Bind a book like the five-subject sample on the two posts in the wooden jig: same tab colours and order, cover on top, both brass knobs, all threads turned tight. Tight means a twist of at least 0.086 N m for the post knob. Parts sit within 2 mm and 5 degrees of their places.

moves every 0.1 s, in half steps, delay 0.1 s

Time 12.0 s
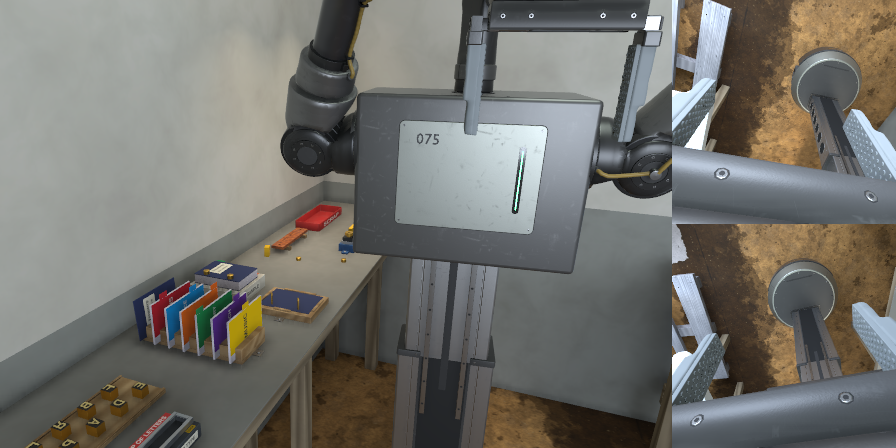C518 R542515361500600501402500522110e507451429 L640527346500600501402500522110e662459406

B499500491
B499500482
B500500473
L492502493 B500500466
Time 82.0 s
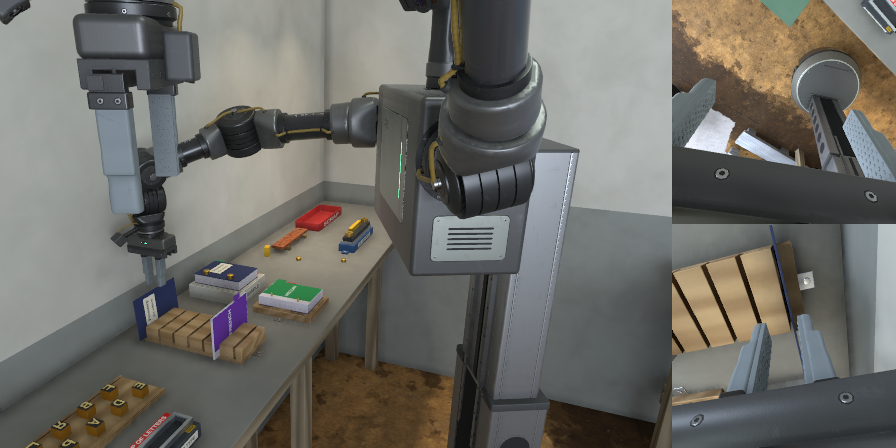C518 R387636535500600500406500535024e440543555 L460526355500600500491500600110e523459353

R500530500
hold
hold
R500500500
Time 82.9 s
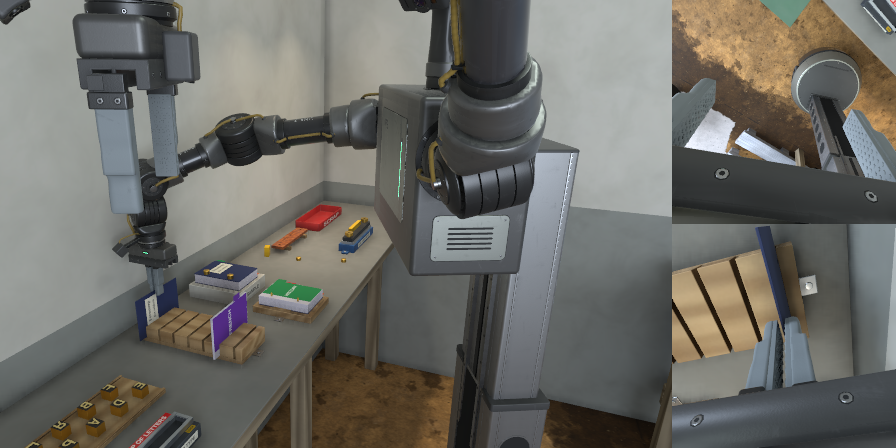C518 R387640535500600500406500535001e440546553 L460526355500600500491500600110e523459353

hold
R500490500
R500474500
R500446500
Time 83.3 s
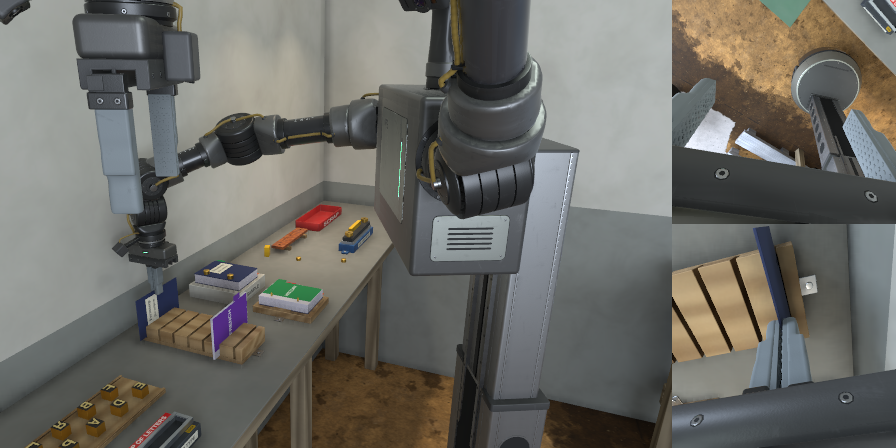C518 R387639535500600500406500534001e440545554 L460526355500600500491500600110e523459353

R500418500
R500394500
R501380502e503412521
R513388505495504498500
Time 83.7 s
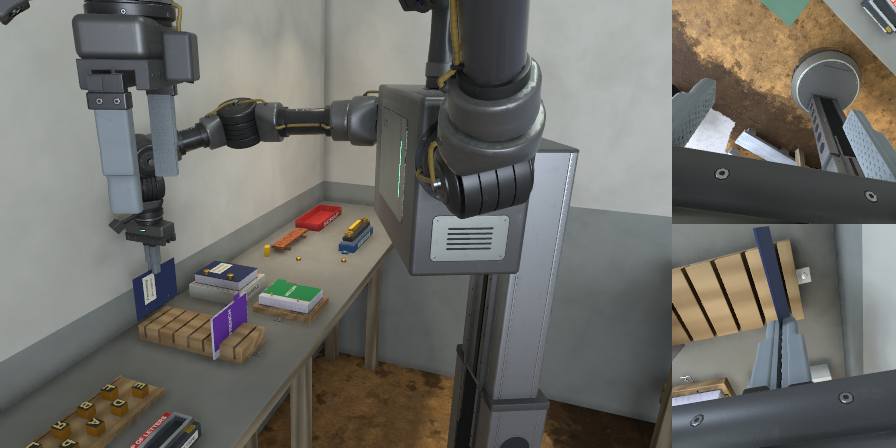C518 R387623535500600500406500535001e440537558 L460526355500600500491500600110e523459353

R534408513489512494500
R556444525481520491500
R570476532474524488500
R578498537469526486500
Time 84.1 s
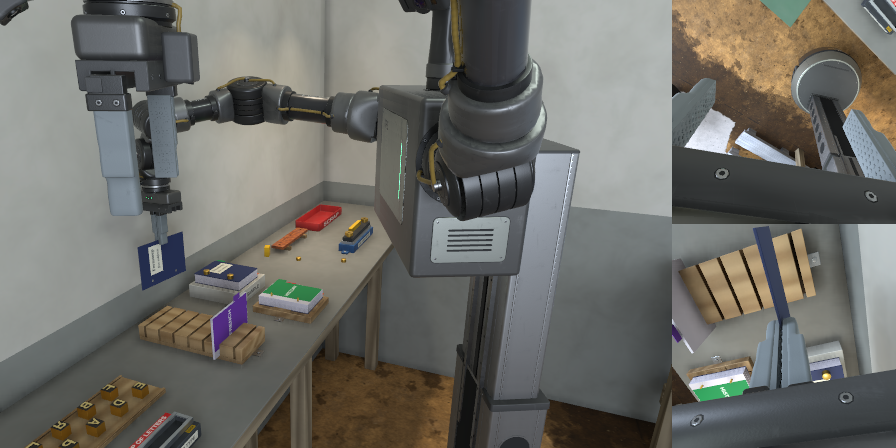C518 R396607539504599489411508544001e445525575 L460527355500600500491500600110e523459353

R581504538469528486500
R580504536469528486500
R580502531469528486500
R580504531467528486500
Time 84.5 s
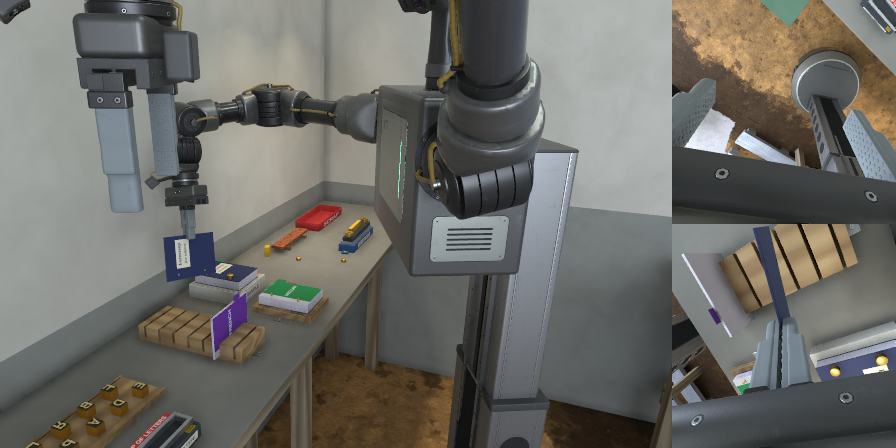C518 R409607545509595471420524555001e454529592 L459526355500600500491500600110e523459353

R579504534467528486500
R576508536469528486500
R574512537469528486500e594524576
R572518533469528486500
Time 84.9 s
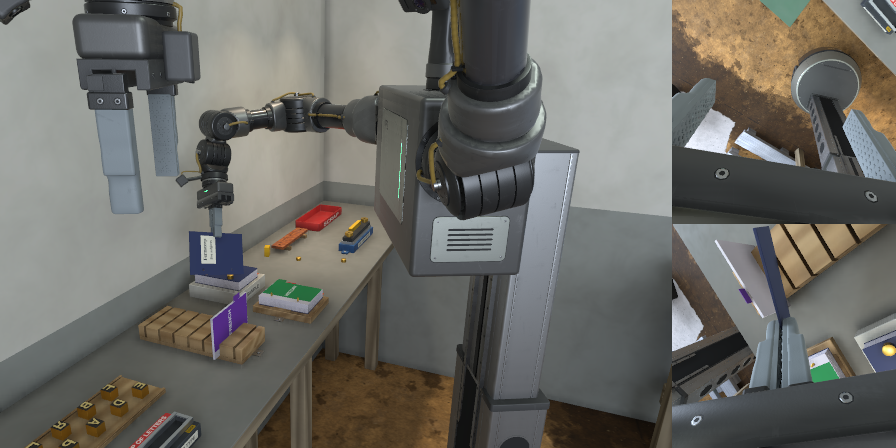C518 R426609553509585448437545562001e475537614 L460526355500600500491500600110e523459353

R572520533469528486500
R568524533470528487500
R566530534470528487500
R563534533470528487500
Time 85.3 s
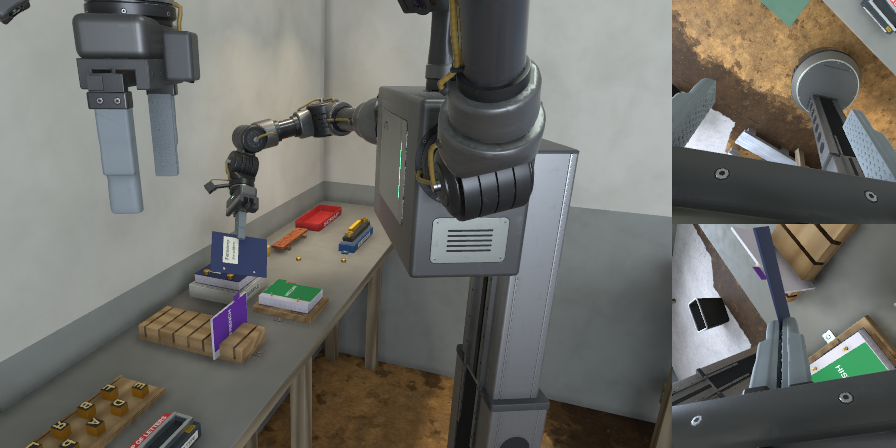C518 R439614559505572431454563562001e494541625 L460526355500600500491500600110e523459353

R563536533469528486500
R562538533469528486500
R560538534470528487500
R560540534470530487500
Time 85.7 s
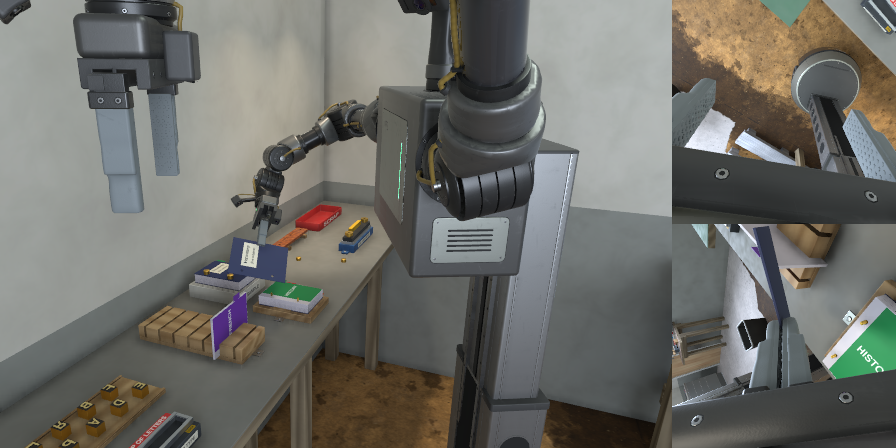C518 R451621566497556417472579554001e508542630 L460526355500600500491500600110e523459353

R560538534470528487500
R562538535470528487500
R559538537470528487500
R553540535471528489500
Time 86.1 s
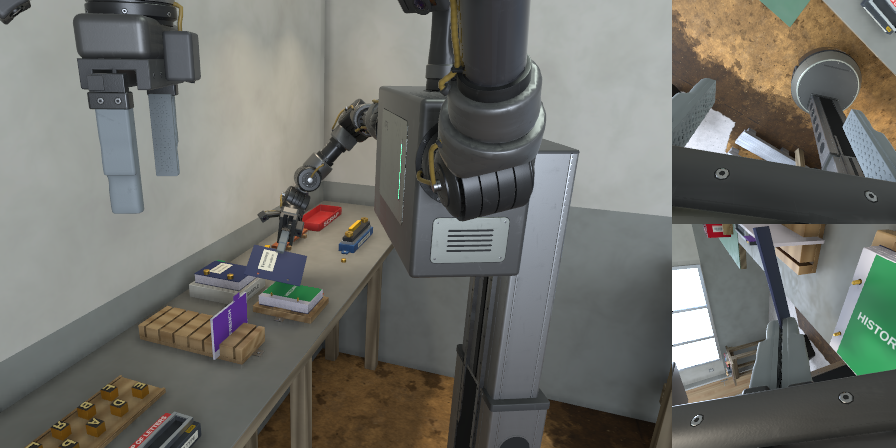C518 R461627572486541410487589543001e515543631 L460526355500600500491500600110e523459353

R547542531473526488500
R538550525473524490500
R525556515476522491500
R511558506480520494500
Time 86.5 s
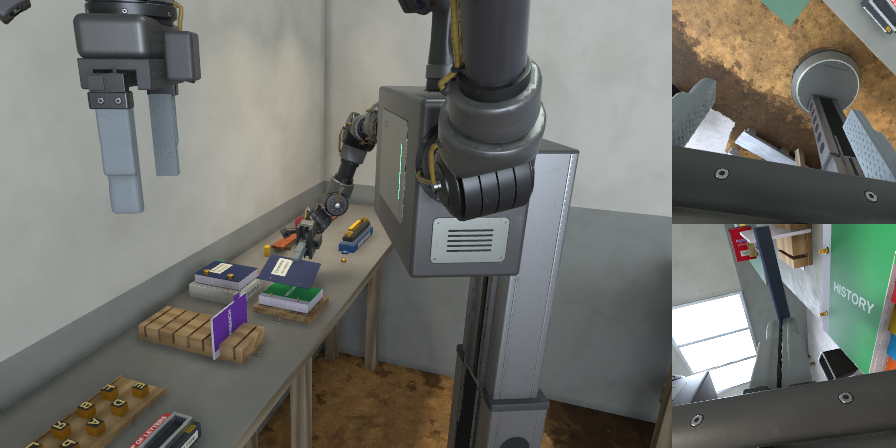C518 R471638578472525407502597526001e516556629 L460526355500600500491500600110e523459353

R503552501485516496500
R499538498490510498500
hold
hold
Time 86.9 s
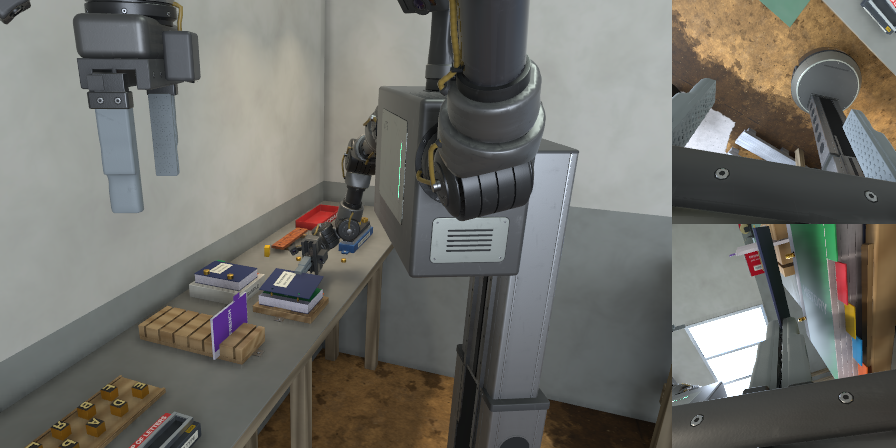C518 R472646579466519408506598518001e518569625 L460526355500600500491500600110e523459353

R497498499500502500500
R497500499
hold
hold
R500504500
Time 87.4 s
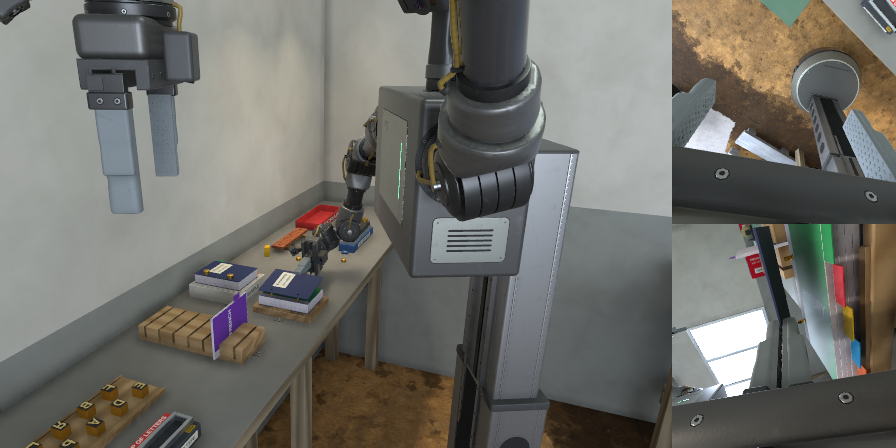C518 R471646579465519408507598518001e518570625 L460526355500600500491500600110e523459353

R500508500
R500512500
R500512500
R500512500
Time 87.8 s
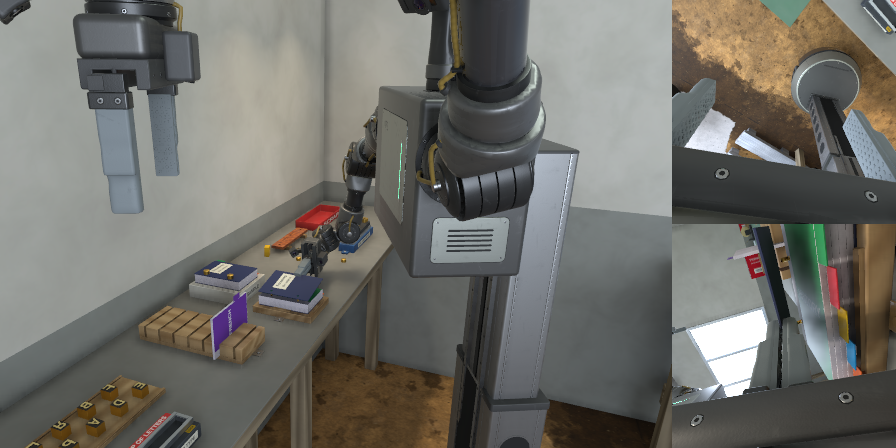C518 R471647579465519408507598518001e518571624 L460526355500600500491500600110e523459353

R500512500e511514495
R500510500
hold
hold
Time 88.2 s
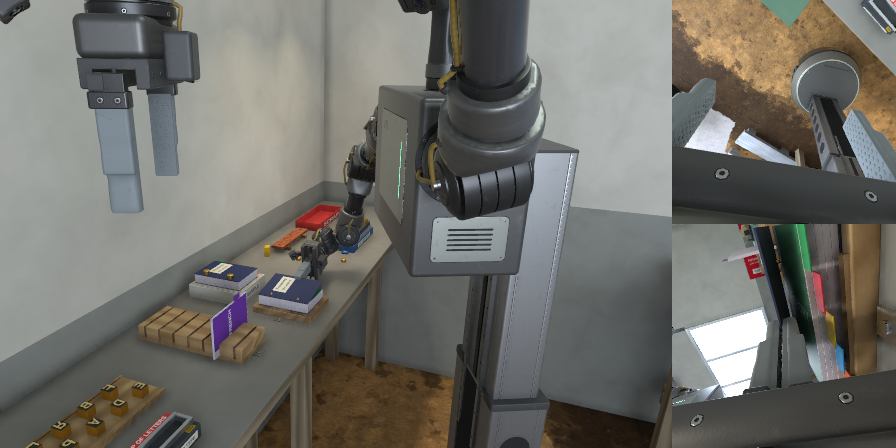C518 R471650579465519408507598518001e520574623 L460526355500600500491500600110e523459353

hold
R500500500500500500512
hold
hold
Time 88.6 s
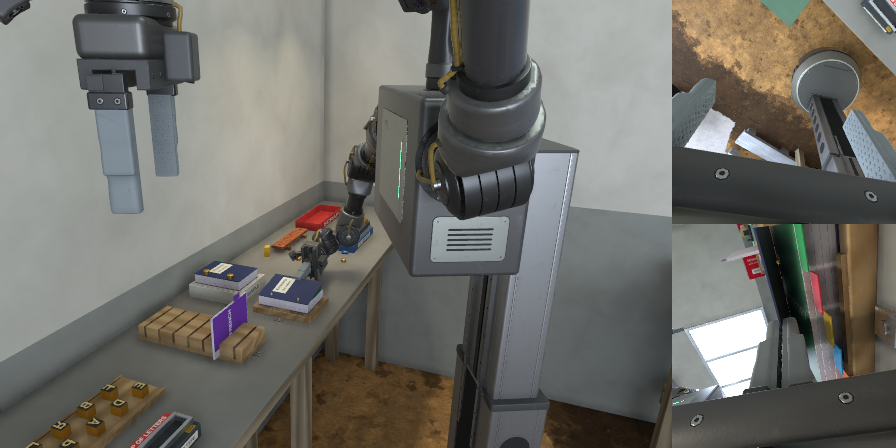C518 R471650579465519408507598518013e520574623 L460526355500600500491500600110e523459353

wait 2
R500502500
R500506500
R500508500
R500508500
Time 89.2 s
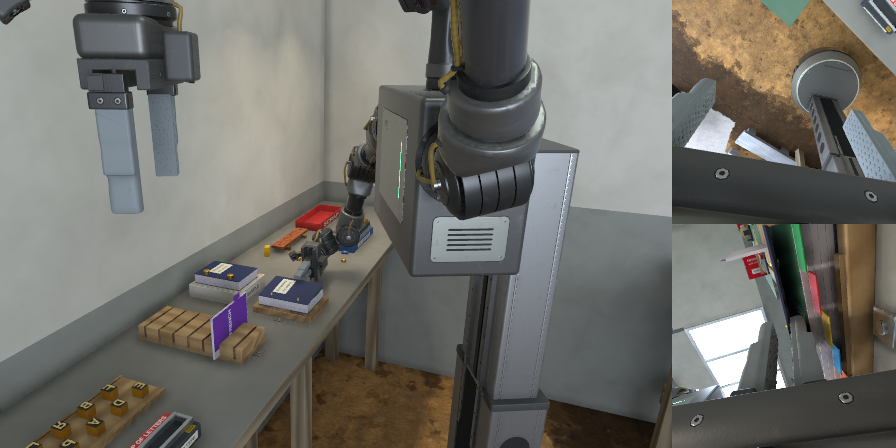C518 R471651579465519408507598518013e520575622 L460526355500600500491500600110e523459353

R500500500
hold
hold
hold
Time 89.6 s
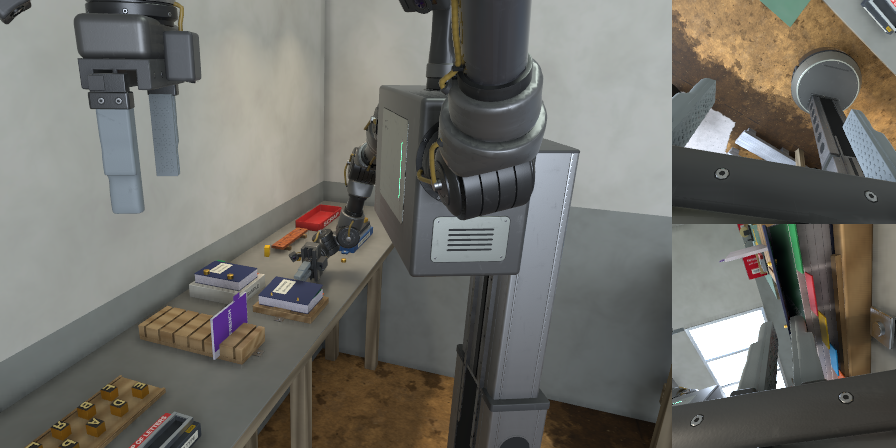C518 R471651579465519408507598518013e520575622 L460526355500600500491500600110e523459353

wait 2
R501500502
R507500515
R510498526502500499500
R512486530510498498500
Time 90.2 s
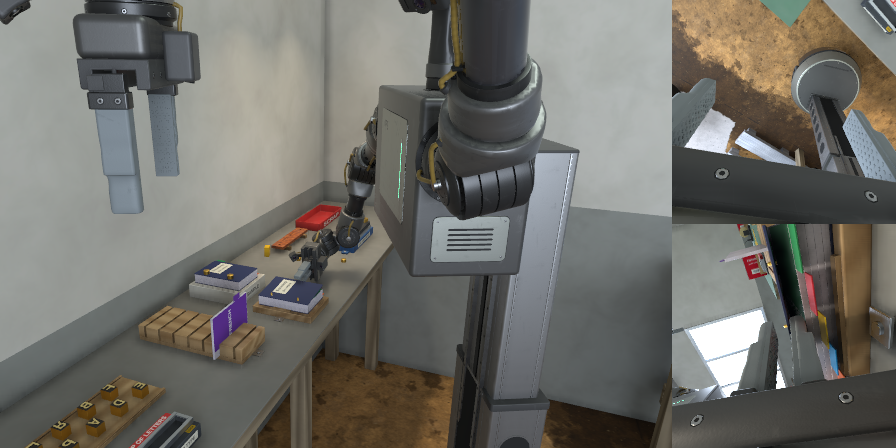C518 R472651580465519408507598518013e521575622 L460526355500600500491500600110e523459353

R510472526522494496500
R509460524532492494500
R513456525539492493500
R519460531541490492500
